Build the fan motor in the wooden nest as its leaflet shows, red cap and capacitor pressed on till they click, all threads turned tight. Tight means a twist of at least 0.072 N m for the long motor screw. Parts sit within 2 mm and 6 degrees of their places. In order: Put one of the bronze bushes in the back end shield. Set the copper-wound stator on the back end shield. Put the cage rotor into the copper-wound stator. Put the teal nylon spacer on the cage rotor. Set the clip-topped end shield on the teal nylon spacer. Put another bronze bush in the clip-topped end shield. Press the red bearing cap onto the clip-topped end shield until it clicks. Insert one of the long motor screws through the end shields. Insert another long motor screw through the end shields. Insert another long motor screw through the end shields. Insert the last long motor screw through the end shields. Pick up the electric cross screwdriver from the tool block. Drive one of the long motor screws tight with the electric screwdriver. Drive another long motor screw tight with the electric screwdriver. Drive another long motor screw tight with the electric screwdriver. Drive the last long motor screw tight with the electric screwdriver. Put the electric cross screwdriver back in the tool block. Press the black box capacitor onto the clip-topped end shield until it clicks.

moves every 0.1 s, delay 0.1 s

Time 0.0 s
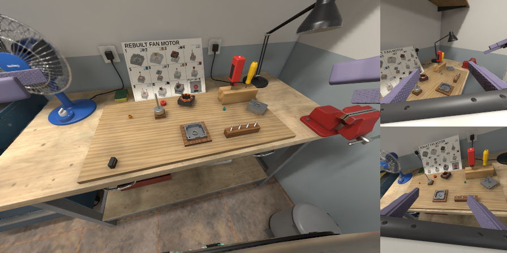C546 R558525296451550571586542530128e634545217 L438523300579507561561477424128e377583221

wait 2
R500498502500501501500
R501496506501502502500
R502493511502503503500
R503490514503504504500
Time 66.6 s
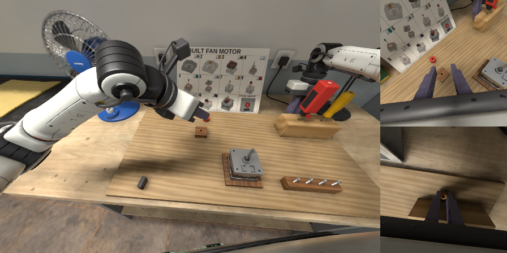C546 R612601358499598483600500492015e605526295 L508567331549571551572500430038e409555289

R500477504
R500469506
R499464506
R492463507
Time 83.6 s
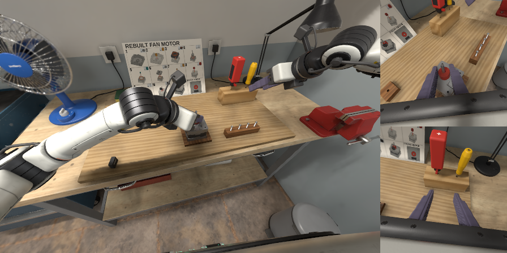C546 R568567372484571569597500523053e627521268 L505582342545565561580500440030e408567284

L499510500
hold
hold
L500505500
L500502500
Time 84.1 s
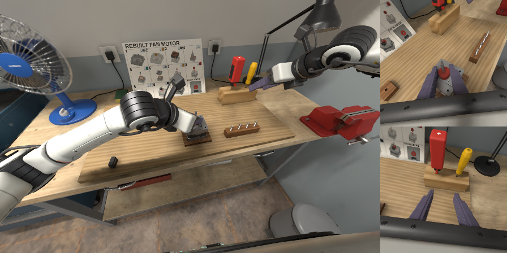C546 R568567372484571569597500523053e627521268 L505583342546564562580500440030e407568283

L500499500
L500498500
L500497501
hold
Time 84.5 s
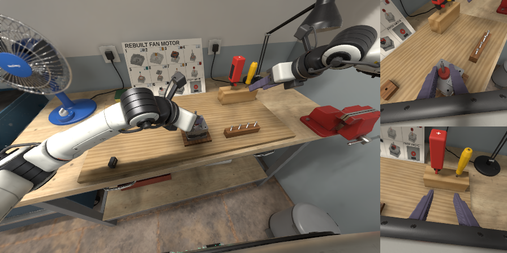C546 R568567372484571569597500523053e627521267 L505583342545566560580500440030e408567284

L500498500500500500500
hold
hold
L500501500
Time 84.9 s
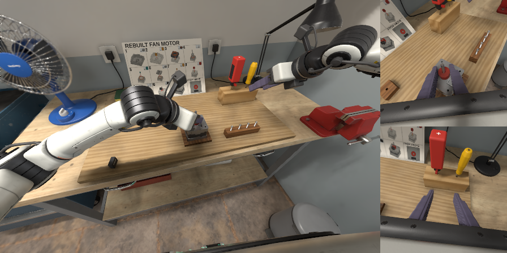C546 R568567372484571569597500523053e627521267 L505582342545566560580500440030e408567284

L500503500
hold
hold
hold
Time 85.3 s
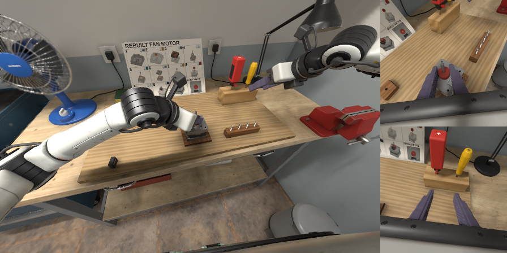C546 R568567372484571569597500523053e627521267 L505583342545566560580500440030e408567284

hold
L500502501
hold
hold
hold
L500502501500500500517
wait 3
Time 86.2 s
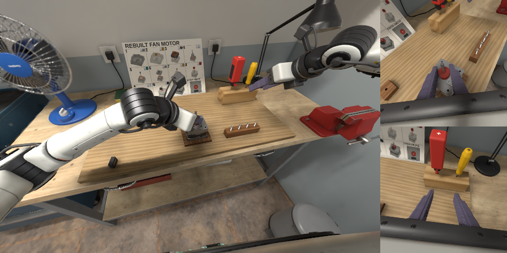C546 R568567372484571569597500523053e627521267 L505583342545566560580500440047e408568283

hold
hold
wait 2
R495504494496500499472 L499490499
R489508487492500498500 L497479497
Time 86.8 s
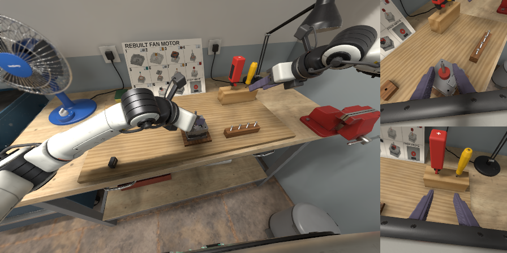C546 R568568371484573567597500523053e626521268 L505582342545566560580500440047e408567284

R483511480487500497500 L488475489500505501500
R479514475483500496500 L478479479499510502500
R476515473482500495500e480480521 L469484472498513501500
R477516473482500495500e478480521 L465490468498515501500
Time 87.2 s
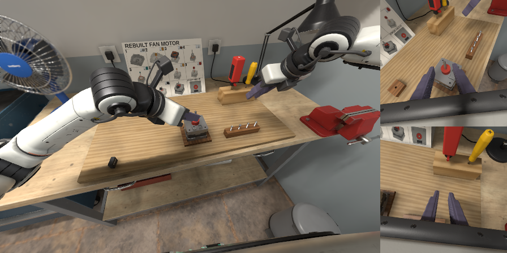C546 R560573362488585552597500523025e622517273 L498573336550567555574501433047e402562283

R477515473482500496500 L464492467498515502500
R477515472481500496500 L465493467498515502500
R478514472481500496500 L469494471498514502500
R477513473482500496500 L474495476499511501500
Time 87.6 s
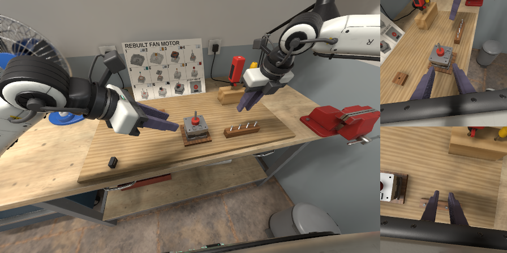C546 R550580350494596526597500523025e612509283 L482569321559570542558501418047e384559270

R480512476485500496500 L482496483499508501500
R484510480487500497500 L489498489499505501500
R489507485490500498500 L495499495
R493504491494500499500 L498500499499501500500
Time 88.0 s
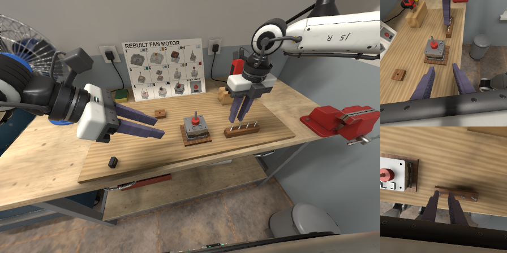C546 R542585340499600504597500523025e602508291 L475568315562571535549501413047e377557261

R496502496497500500500
L500500500500500500500
hold
hold
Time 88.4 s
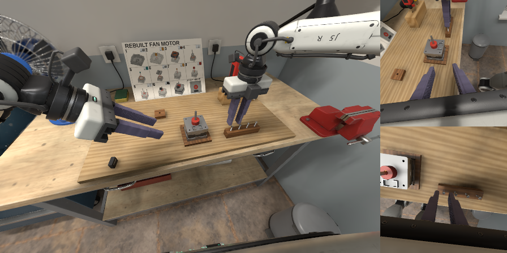C546 R540585338500600500597500523025e599508293 L475568315562571534548500412047e376557260

R501507500
R501515499
R501516499500500499500
R500511500
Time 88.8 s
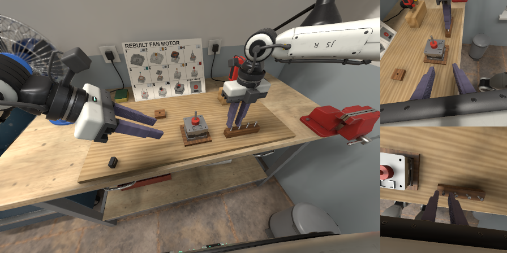C546 R540589338500600500597500523025e600509293 L475568315562571534548500412047e376557260

R499506500
hold
hold
hold
R500499500501500500475
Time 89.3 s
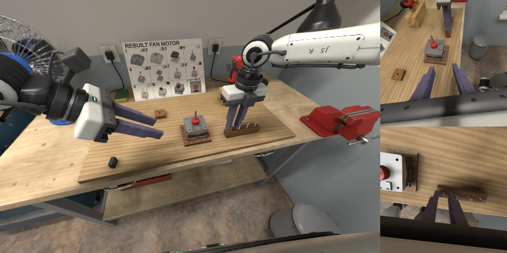C546 R540592338501600500597499523025e599510294 L475568315562571534548500412047e376557260

hold
hold
hold
hold
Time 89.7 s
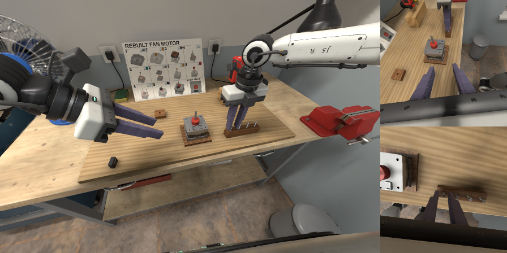C546 R540591338501600501597499523017e600510294 L475568315562571534548500412047e376557260

hold
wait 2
R500494500
R500484500e499492497
R500472500e499488495
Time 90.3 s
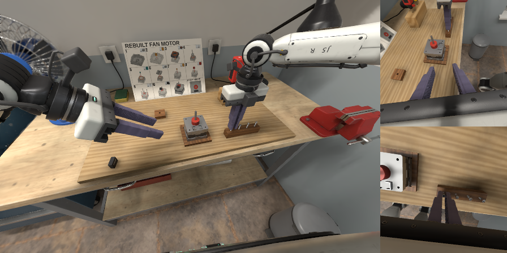C546 R540591338501600501597499523008e600510294 L475568315562571534548500412047e376557260

R500463500e498486494
R493462501499497500500e491485498
R479467503499493500500
R465476506500489500500
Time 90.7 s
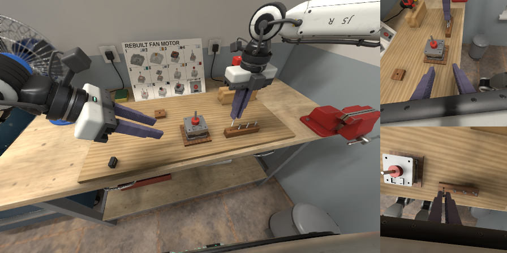C546 R539576338500600500597500524008e598504292 L475568315562571534548500412047e376557260

R456486507500485500500 L500501500
R451491508500484500500
R450491509500484500500
R450492508501484501500
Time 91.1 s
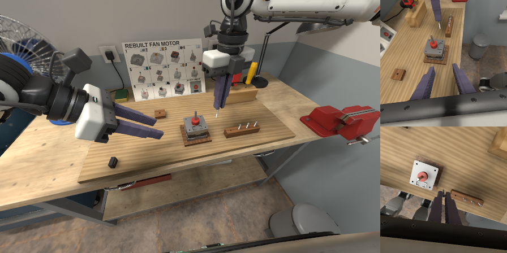C546 R521568341501600500590500544008e582501298 L475568315562571534548500412047e376557260

R450494508501484501500
R457502508501486500500
R468514506500489500500e470507504
R481520504501493501500
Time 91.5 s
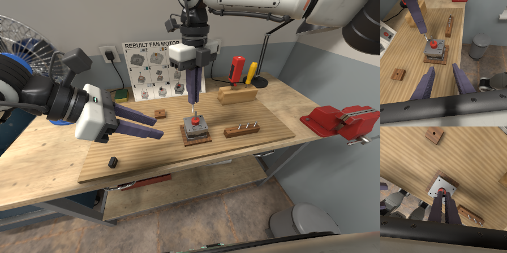C546 R498567345501600500575499566008e559503304 L475568315562571534548500412047e376557260

R492518501
R499511500
R501505500
hold
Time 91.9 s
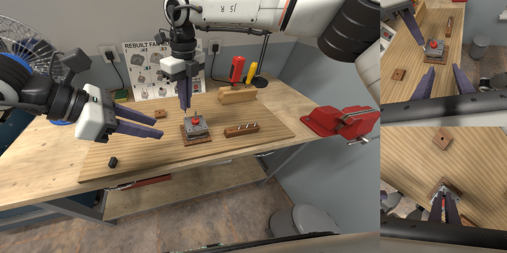C546 R495573346500600501573500569008e558505305 L475568315562571534548500412047e376557260

R500500500
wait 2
R501502500
R501503500
R501504500499500500500
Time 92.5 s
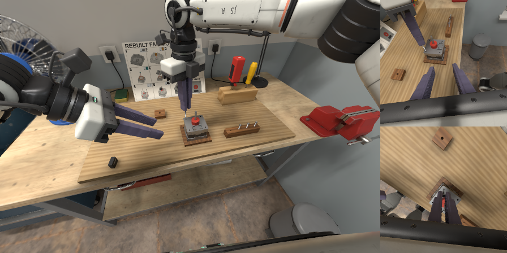C546 R495574346500600501573500569008e558505305 L475568315562571534548500412047e376557260

R500504500
R500504500
R500503500
R500503500
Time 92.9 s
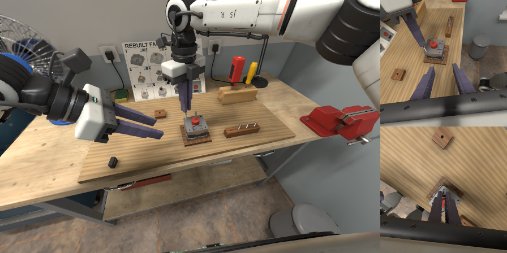C546 R495575346500600500573500569008e558506305 L475568315562571534548500412047e376557260

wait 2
R500501500
R500499501
hold
R500500500
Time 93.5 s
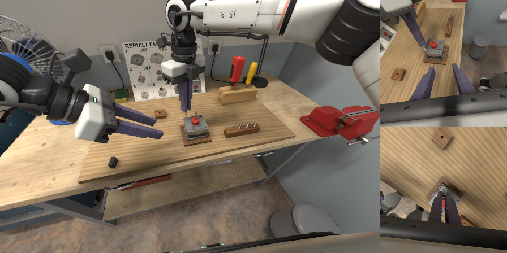C546 R495575346500600500573500568008e558506305 L475568315562571534548500412047e376557260

R500502499
R500503500
R500503500
hold
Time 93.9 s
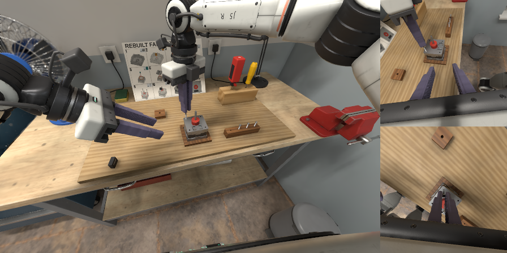C546 R495576346500600500573500569008e558506305 L475568315562571534548500412047e376557260

hold
hold
R500509500
R500518500
R500521500
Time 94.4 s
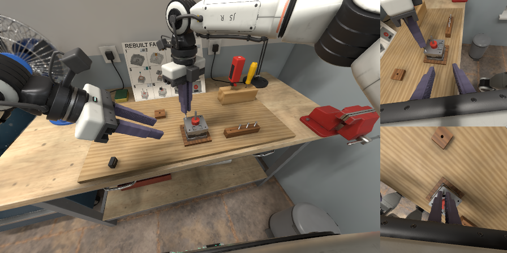C546 R495579346500600500573500569008e558508306 L475568315562571534548500412047e376557260

R500518500
R501514500
R500510500
R500505500
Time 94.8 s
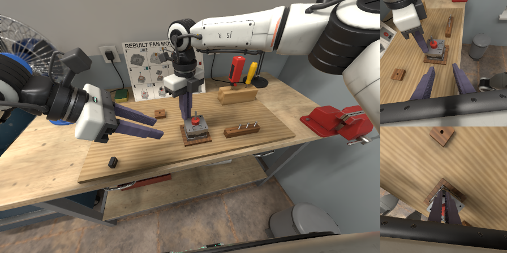C546 R495586346500600500573500569008e559511307 L475568315562571534548500412047e376557260

hold
hold
R500501500500500500517
hold
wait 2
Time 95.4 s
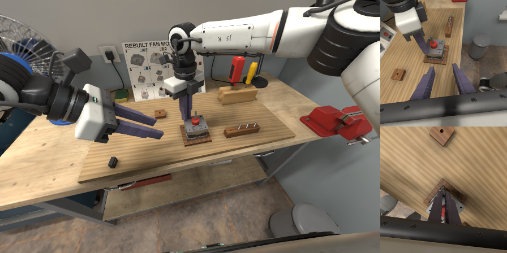C546 R495587346500600500573500569014e559511307 L475568315562571534548500412047e376557260

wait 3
R500500500
hold
hold
R500487500
R502474500
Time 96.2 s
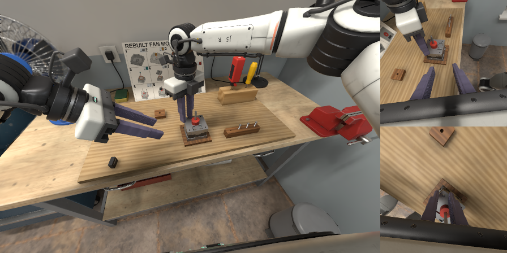C546 R495587346500600500573500569025e559511307 L475568315562571534548500412047e376557260

R506464499500498500500
R513460499500496500500
R527465498500492500500
R539477496500489500500
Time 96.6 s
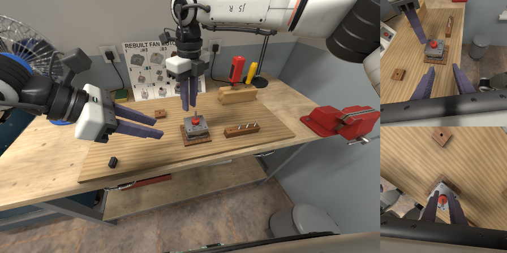C546 R499571345500600500570500572025e561505305 L475568315562571534548500412047e376557260

R548492496500487499500
R551504495499485499500e545501490
R552510495499485500500
R553513495499485500500
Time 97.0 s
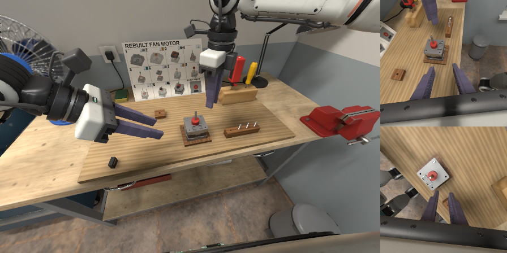C546 R521568343500600501553500585025e580503300 L475568315562571534548500412047e376558260

R552516495499485499500
R549518496500486499500
R538523497500490499500
R525528498499493499500
